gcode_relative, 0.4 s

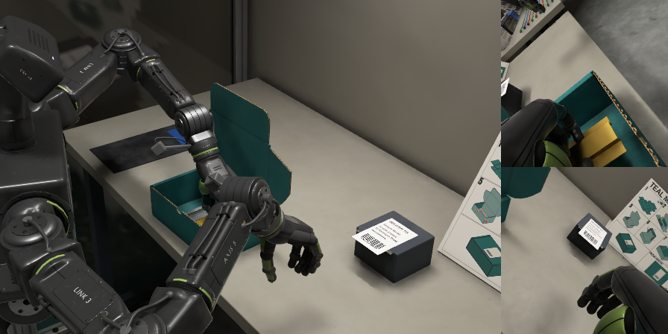R 445 -244 152, -2 0 -100, 91 43 -1, 37, tips 15 21 124, 21 73 125, 4 73 125, -13 73 122, -27 75 109. L 398 85 43, 0 0 -100, -38 92 0, 9, tips 17 -31 106, 17 -65 108, 6 -45 63, -11 -42 56, -22 -42 51. Base. Camera 121 -1222 960, 22 83 -50, 97 -26 1

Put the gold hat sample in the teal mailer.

T1 G91 G1 X0.0 Y0.0 Z0.0 A0.0 B0.0 C0.0 S36.5
T2 G91 G1 X-0.2 Y0.3 Z-37.9 A0.0 B0.0 C0.0 S0.0
T2 M100 (thumb) -0.9 4.6 2.5
T2 M100 (index) -0.5 -4.0 1.5
T2 M100 (ring) -0.2 -1.1 -0.2
